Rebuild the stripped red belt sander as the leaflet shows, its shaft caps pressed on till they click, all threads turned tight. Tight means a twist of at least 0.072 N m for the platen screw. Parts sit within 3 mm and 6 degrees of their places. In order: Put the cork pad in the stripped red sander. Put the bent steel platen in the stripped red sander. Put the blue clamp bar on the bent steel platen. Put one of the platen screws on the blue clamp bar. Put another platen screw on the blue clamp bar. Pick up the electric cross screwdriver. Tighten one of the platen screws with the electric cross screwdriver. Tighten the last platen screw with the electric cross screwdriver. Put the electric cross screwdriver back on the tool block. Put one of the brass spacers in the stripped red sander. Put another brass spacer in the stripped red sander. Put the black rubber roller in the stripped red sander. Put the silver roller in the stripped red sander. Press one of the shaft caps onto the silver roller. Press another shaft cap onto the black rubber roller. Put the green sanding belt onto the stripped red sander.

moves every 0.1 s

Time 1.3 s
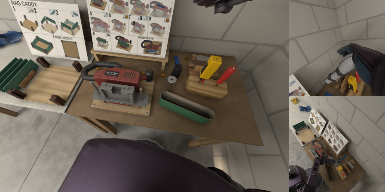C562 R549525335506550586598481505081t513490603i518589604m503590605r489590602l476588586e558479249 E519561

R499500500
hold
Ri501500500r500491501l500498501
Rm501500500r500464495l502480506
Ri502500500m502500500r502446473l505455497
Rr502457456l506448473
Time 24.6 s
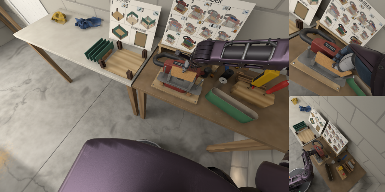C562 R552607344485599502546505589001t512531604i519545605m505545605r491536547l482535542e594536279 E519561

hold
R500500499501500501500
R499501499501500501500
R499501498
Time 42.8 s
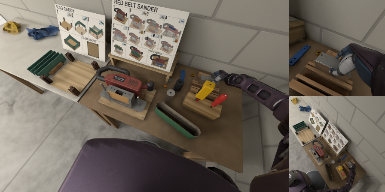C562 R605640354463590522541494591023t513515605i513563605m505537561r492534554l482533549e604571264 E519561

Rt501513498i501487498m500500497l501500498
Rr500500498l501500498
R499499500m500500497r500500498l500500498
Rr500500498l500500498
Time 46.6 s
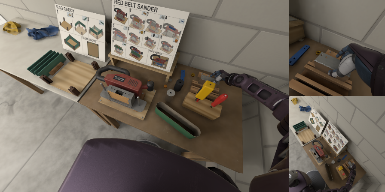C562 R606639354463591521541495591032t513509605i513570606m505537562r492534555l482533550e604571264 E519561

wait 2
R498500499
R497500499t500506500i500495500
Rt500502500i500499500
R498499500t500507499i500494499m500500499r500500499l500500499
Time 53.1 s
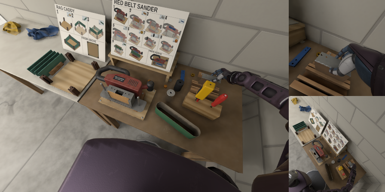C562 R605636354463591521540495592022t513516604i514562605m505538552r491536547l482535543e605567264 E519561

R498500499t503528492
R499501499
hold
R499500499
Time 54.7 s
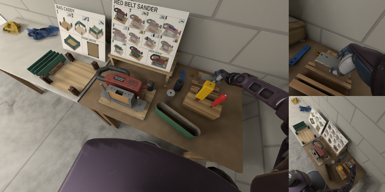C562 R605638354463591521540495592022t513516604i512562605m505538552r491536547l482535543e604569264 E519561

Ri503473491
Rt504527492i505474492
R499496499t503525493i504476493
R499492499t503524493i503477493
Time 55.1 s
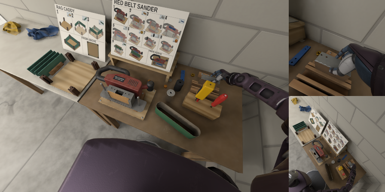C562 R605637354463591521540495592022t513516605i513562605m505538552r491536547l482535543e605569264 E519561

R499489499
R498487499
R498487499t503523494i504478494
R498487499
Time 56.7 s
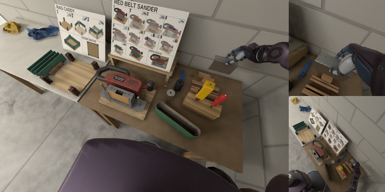C562 R605599353463591520540496591022t513516605i513563606m505538552r491536547l482535543e610546258 E519561

R499492499
R499495499
hold
hold
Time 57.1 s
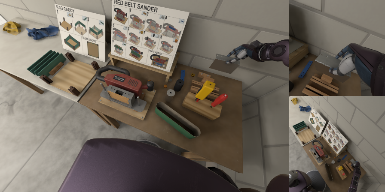C562 R605598353463591520540496592022t513516605i513563605m505538552r491536547l482535543e610545257 E519561

R498499499t502523493i503477493
hold
hold
Rt502526493i503476493
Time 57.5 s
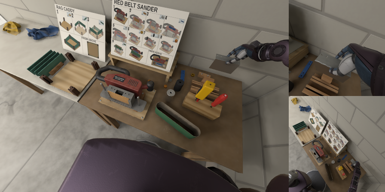C562 R605598353463591520540496592022t513516604i513562605m505538552r491536547l482535543e610545257 E519561

Rt503528492i504474492 B497504501
B491512503
Rt503527492 B484523505
Rt504529491i500472490 B478532507
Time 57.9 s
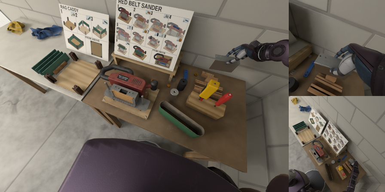C562 R604598353463591520540496592021t511516604i516562606m505538552r491536547l482535543e611545257 E519561

Rt506530490i500471489 B472539508
B467545510
Rt504527492i505475492 B464551511
Rt502525493i504477493 B461555512
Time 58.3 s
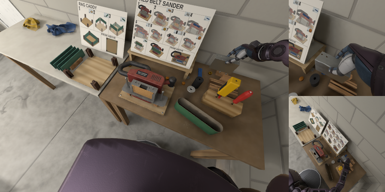C562 R605598353463591520540496592022t514516605i514562605m505538552r491536547l482535543e613545258 E519561

Rt501524494i503478494 B460555512
Rt501525493i502477493 B460555512
B463552511
B465549510
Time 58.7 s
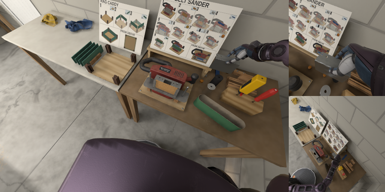C562 R605598353463591520540496592022t513516605i513562605m505538552r491536547l482535543e614545258 E519561

B469544510
Rt502526492i502476492 B474536508
B480528506
B487519504
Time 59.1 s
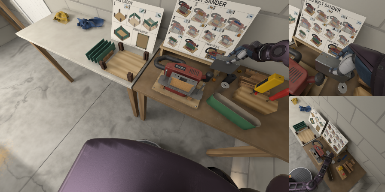C562 R606598353463591520540496591022t513516604i512562605m505538552r491536547l482535543e613545258 E519561

Rt503525493i504477494 B494509502
hold
Rt502524494i504478494
Rt502523494
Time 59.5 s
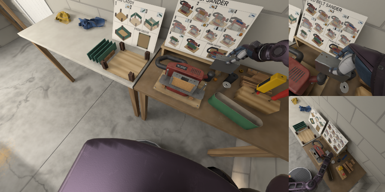C562 R605598353463591520540496592022t513516605i513563605m505538552r491536547l482535543e610545257 E519561

hold
Rt502524493
Rt502525493i502476493
Rt502526492i503474492
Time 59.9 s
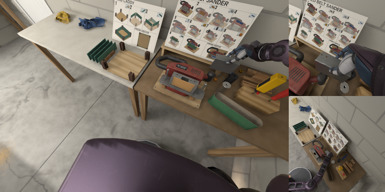C562 R605598353463591520540496592022t513516604i512562605m505538552r491536547l482535543e611545257 E519561

Rt502527492
Rt502526492i504475492
hold
R493497497
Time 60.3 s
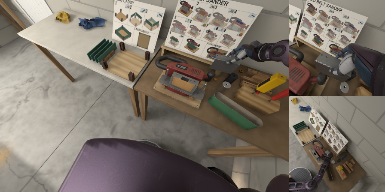C562 R605598353463591520540496592021t512516604i513562605m505538552r491536547l482535543e610545257 E519561

R480494493499501500500
R466491488499502501500
R455488484498503501500
R450487482498503501500
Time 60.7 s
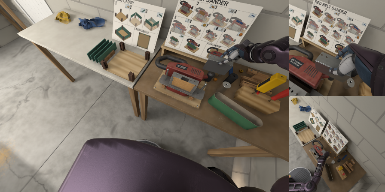C562 R591595348463591520543498590021t512516604i512562605m505538552r491536547l482535543e611539255 E519561

R448487482497503501500
R448492482497503502500
R449499482498502502500e495495508
R451511483498502502500
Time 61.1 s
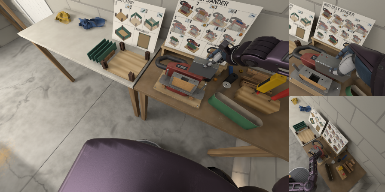C562 R570593341462591519546501589021t512516604i512562605m505538552r491536547l482535543e610536255 E519561

R458525485498502501500
R465536488t503525493i503476493
R472539491499500501500
R480536495e494521515
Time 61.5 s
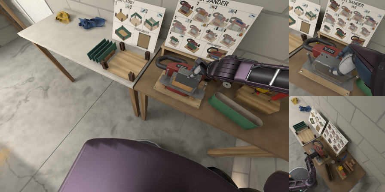C562 R557608337461591517548503588022t513516604i512562605m505538552r491536547l482535543e608543262 E519561

R491525501t503524493i503477493
R498515505t503523494i504478494
R501508504i504479494
R501503503t502522494
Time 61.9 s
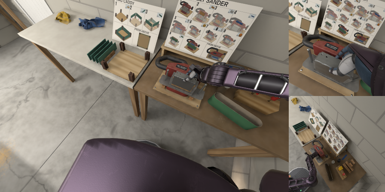C562 R556615338461591517547504588022t513516605i513563605m505538552r491536547l482535543e606548266 E519561

R500501501500501500500t502524493i502477493
Rt502527492i502474492
R499499499t503529491i504473491
Rt502527492
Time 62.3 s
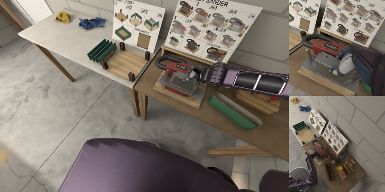C562 R556615339461590518548504588021t513516604i514562605m505538552r491536547l482535543e606549266 E519561

Rt502526492i504475492
Rt503529491i501472491
Rt505530490i501471490
hold
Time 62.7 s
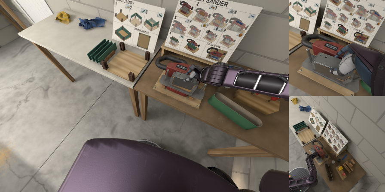C562 R556615339461590518548504588021t512516604i519562606m505538552r491536547l482535543e606549266 E519561

Ri500471489
R499499500500501500500
R500499501500502500500t505531489i496471489
R500500501500502500500
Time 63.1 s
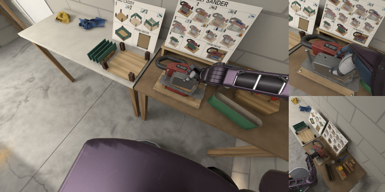C562 R556615339461590518550504587021t513516605i518562606m505538552r491536547l482535543e606549266 E519561

R500500500500502500500
R499500499500502500500t506530490i502472490
R499499499500502500500t505528491i502475492
R499500500499502500500t504526492i500476492
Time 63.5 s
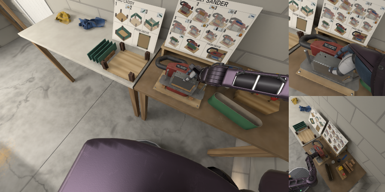C562 R557615339462590519552504585022t515516605i516562606m505538552r491536547l482535543e606549266 E519561

R499500500499502500500t504530490i498472490
R500500500500502500500t505529491i502474491
R500499500500502500500t505526492i504478493
R500500500500502500500t504523494i503481495
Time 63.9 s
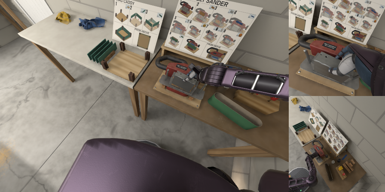C562 R557615339462590519554505584022t515515605i513562605m505538552r491536547l482535543e606550267 E519561

Rt503521495i502482496
Ri502483496
Rt503520495
hold
Rt503524493i502479494
Rt503530491i503474492
Rt504531490i504472491
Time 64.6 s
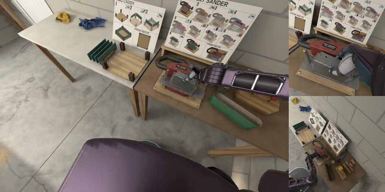C562 R557615339462590519554505584022t514515604i512562605m505538552r491536547l482535543e606550267 E519561

hold
Rt504529491i503474491
R500499500
hold
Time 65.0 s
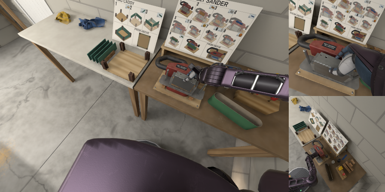C562 R557616339462590519555505584022t513515604i512562605m505538552r491536547l482535543e606550267 E519561

Rt504526493i504478494
Rt504523494i503481495
Rt504520495i503483496
Rt503519496i502484496
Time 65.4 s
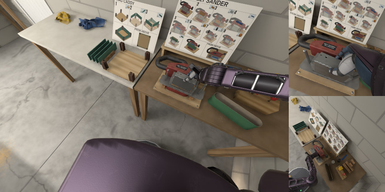C562 R557616339462590519555505584022t514515604i512562605m505538552r491536547l482535543e606550267 E519561

R499498500i502485496
R499498500501500499500t503522494i502482495
Rt503525493i503479494
R499499500500500499500t504530491i504473491
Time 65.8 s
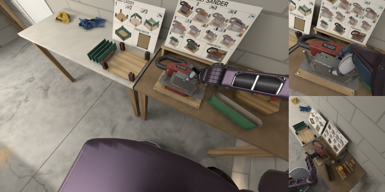C562 R557615339463591520554504584022t514516604i513562605m505538552r491536547l482535543e606550266 E519561

R499499500500500499500t503531490i504471490
hold
hold
R499499499501499499500
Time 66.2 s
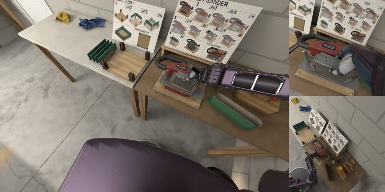C562 R557615339463591520554504584021t513516604i514562605m505538552r491536547l482535543e606550267 E519561

hold
R499499500t504528491i502473491
R498499500500500499500t504527492i502474492
Rt504526492i503476492
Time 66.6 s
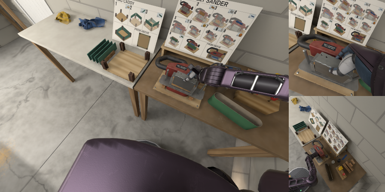C562 R557615339464591520554502584022t513516605i512562605m505538552r491536547l482535543e605550267 E519561

R499499500501499499500t503524493i503478494
Rt503522494i503480495
hold
R499499500500500499500t502521495i503481496
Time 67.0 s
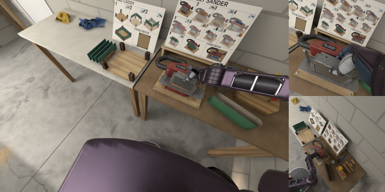C562 R557615339465591521553501585022t514516605i512562605m505538552r491536547l482535543e606550267 E519561

Rt502520495
R499499500501500499500i503481495
Ri503482495
Ri502481495
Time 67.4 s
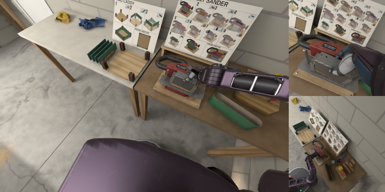C562 R557615339466591521552500585022t513516604i513563605m505538552r491536547l482535543e606550267 E519561

R499499500500499499500t503523494i503478494
Rt503530491i504472491
Rt503530490i504471490
Rt503531490
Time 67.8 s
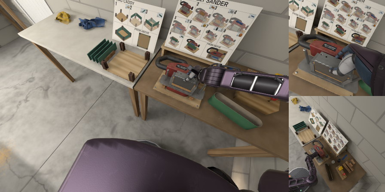C562 R557615339466592521551500586021t513516604i513562605m505538552r491536547l482535543e605550267 E519561

Rt504530490
Rt504528491i505473491
Rt503525493i504476493
Rt503523494i504478494
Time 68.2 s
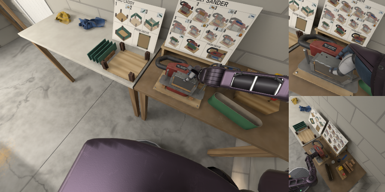C562 R557615339466592521551500586022t513516604i512562605m505538552r491536547l482535543e606550267 E519561

Rt502522494i503479494
hold
hold
R499500499500499500500t503525493i503476493
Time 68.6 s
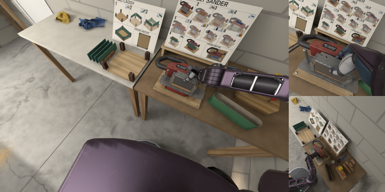C562 R557615339466592521551500586022t513516604i513563605m505538552r491536547l482535543e606550267 E519561

Rt503526492i503475492
hold
R498499500501499500500
Rt503525493i504476493
